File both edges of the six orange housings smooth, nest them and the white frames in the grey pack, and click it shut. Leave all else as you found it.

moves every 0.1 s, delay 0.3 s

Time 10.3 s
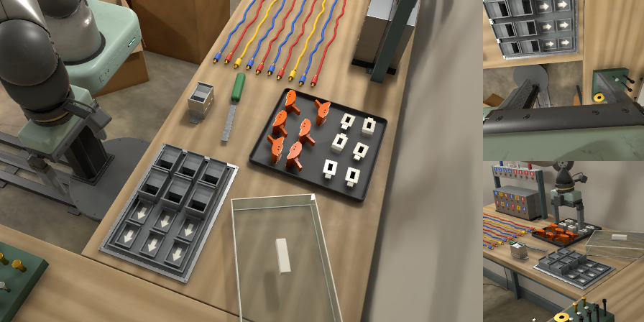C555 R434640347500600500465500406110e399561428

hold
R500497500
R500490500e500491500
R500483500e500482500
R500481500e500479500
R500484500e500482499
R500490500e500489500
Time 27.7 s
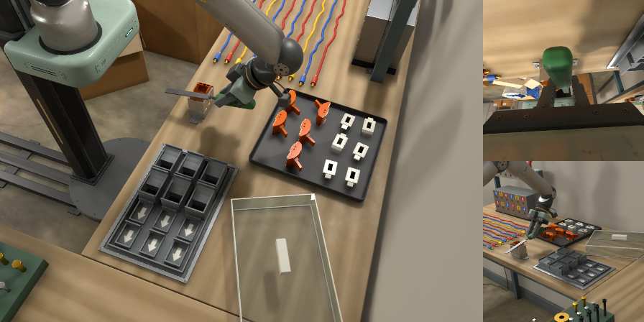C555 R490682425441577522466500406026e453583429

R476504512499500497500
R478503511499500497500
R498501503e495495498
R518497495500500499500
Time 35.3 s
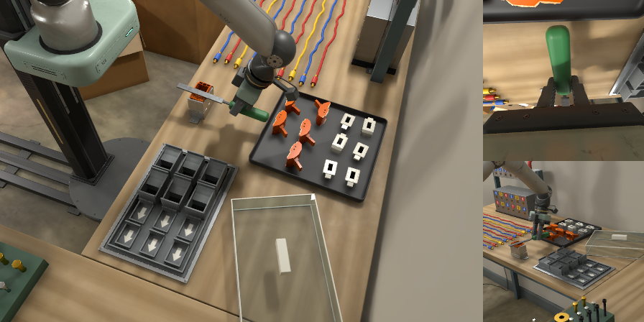C555 R497690424464593513466500406025e450579430

R516503495499500498500
R526504492499500498500
R525504493499500497500
R507502500
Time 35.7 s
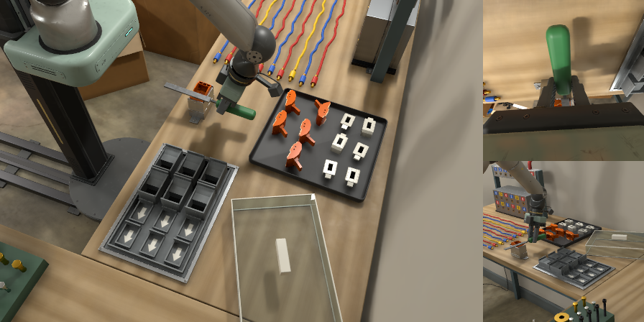C555 R493689424467594512466500406025e445574430

R486499508499500497500
R476497512498500497500
R478498511499500498500
R497500503499500498500
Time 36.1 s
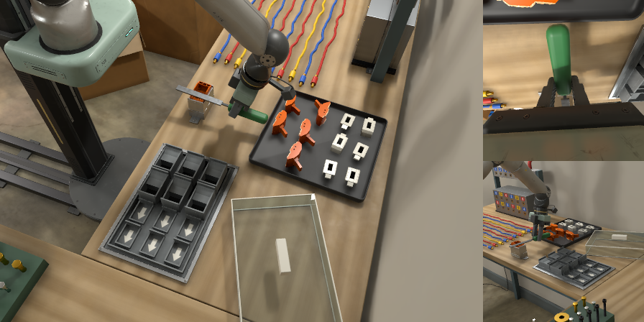C555 R497690424469595511466500406025e448577429

R518501495
R527502492500501498500
R524501493
R505499501499500497500
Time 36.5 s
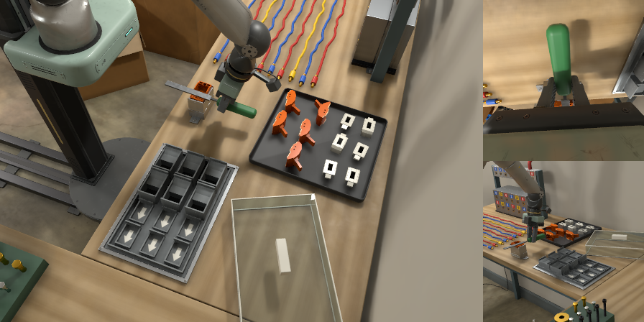C555 R492689426473596509466499406025e443570432

R485497509
R475496513499501498500
R479497512499501498500
R498500506499500498500
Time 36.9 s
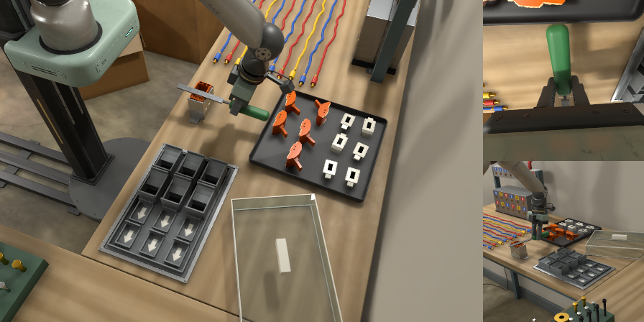C555 R496689426475596509466500406025e445571432

R515503499499500498500
R515503496
hold
R501502499
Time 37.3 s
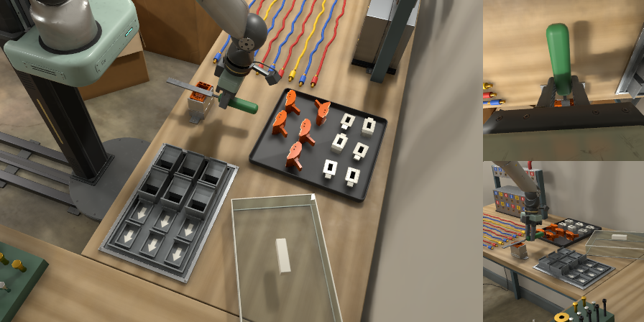C555 R493688429477597508466500406025e442568434

hold
R501500499
R501491499e493496499
R501483500500498499500e490492500
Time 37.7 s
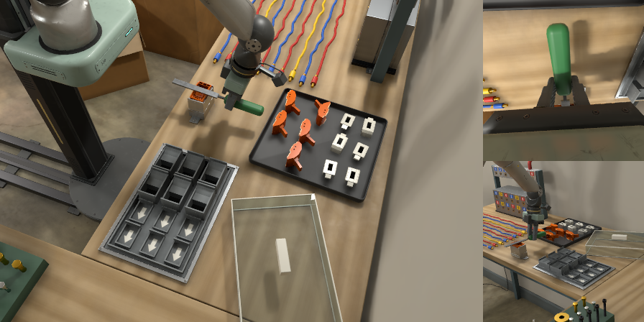C555 R496688428477597508466500406025e444570434

R503483505501487499500
R506488511502475498500
R508497515502466497500
R508504517502460497500
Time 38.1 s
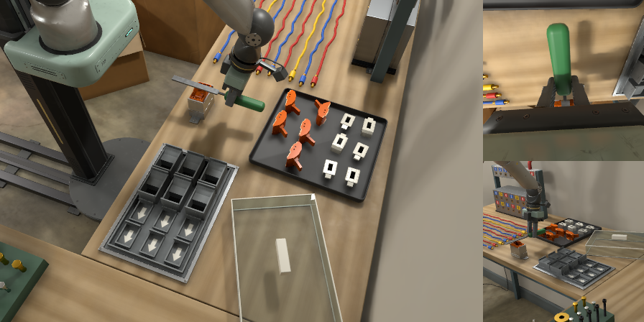C555 R496684428479597507470500405025e441568433

R507509519502457497500
R505512518501457497500
R502514517501457497500
R501515516501457497500e501503496
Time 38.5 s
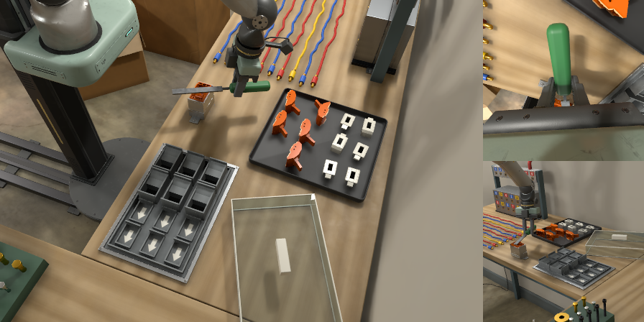C555 R499683435481598499524503403025e441567435

R499516513501457497500
R498518511500460497500
R498519510500467498500
R498519508500475498500
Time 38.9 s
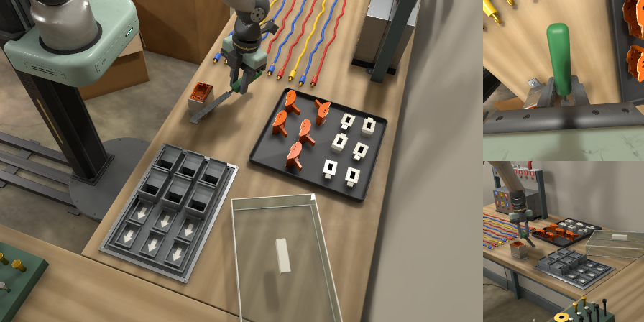C555 R500690442489599490579502439025e443568435

R499518503500486499500
R499516501500495500500
R500510500
R500503500
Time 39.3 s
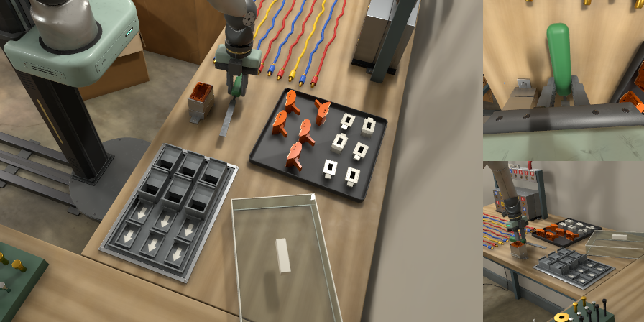C555 R499698446498599487598500481025e445570434

hold
hold
R500500500500500500513
hold
hold
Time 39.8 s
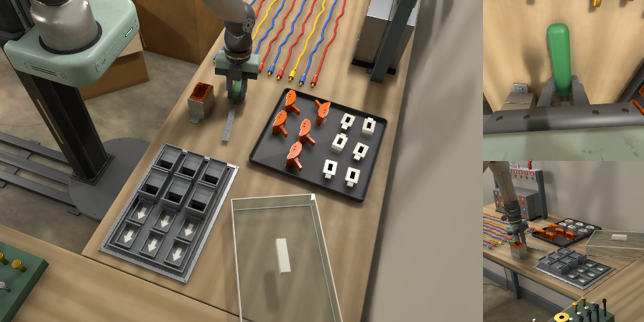C555 R499702446498599487599500483025e448573434

hold
R500495500
R500486500
R498476499
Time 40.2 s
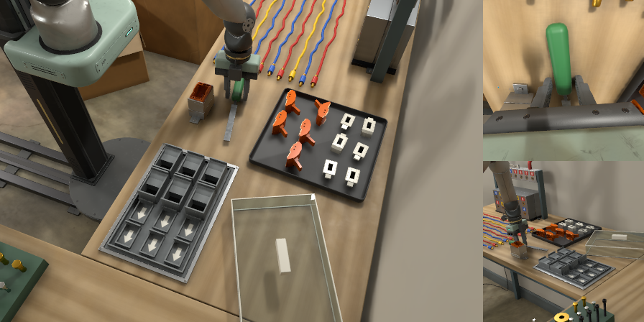C555 R499702446498599487599500483038e448573434

R495467498501501500500
R486463495503504499500
R473464490504507499500e457473496
R463473486505508499508
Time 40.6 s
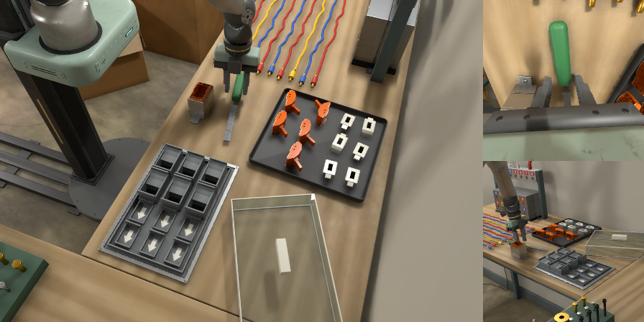C555 R499694446498599487599500483038e444569435

R459487485507509498500
R465498488506508498500
R476504491504506500500
R486509495
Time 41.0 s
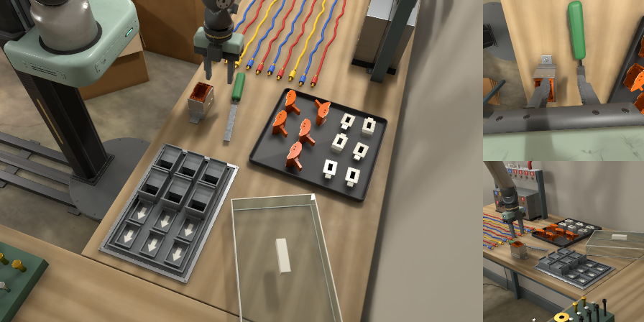C555 R486681441499600494596499473046e427558434

R494512498501501500500
R499513500
R501512500
R500509500
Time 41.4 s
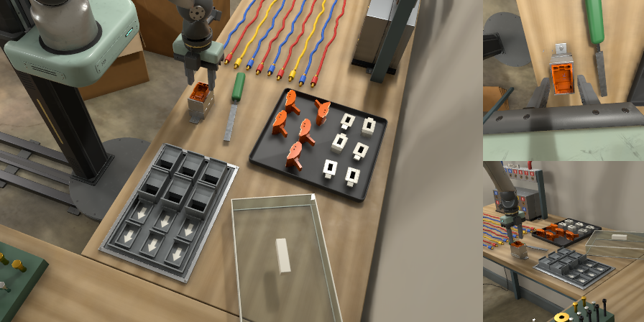C555 R476683437500600499594500465046e418555432

R500504500
hold
hold
hold
